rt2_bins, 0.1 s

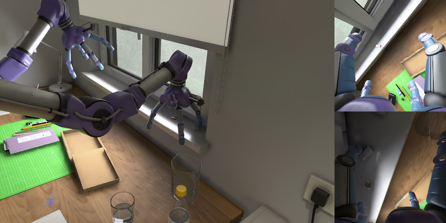R 755 -403 29, 9 5 -100, -62 78 -1, 195, tips 0 -110 179, 146 0 158, 0 109 179, -146 0 158. L 759 58 227, 45 -24 -86, -46 -89 1, 195, tips 0 110 179, 110 0 179, 0 -110 179, -110 0 179. Camera -98 -832 523, 80 44 -42, 50 -87 4

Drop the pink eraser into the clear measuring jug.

0 128 128 126 128 128 128 0 128 128 128 128 128 128 128 128 128 128 128 128 128 128 128 128 128 128 0 128 128 128 128 128 128 128 128 128 128 128 128
